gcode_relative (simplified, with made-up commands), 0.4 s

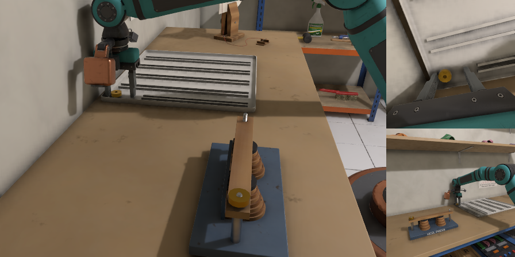R 954 92 820, 0 0 -100, -100 -3 0, 60. Camera 589 957 1213, 16 -86 -48, -98 -18 1

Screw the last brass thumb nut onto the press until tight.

G91 G1 X0.1 Y-0.1 Z-0.3 A0.1 B-0.2 C0.0 S20.3
